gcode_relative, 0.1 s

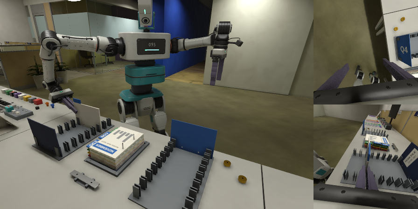R 108 -493 99, 72 46 -53, 54 -84 1, 4. L 520 200 301, 0 0 -100, 49 -87 0, 128. Base. Camera 1130 -510 512, -81 45 -38, 48 87 1

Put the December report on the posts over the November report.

T1 G91 G1 X-0.8 Y-0.6 Z16.0 A0.0 B0.0 C0.0 S0.1
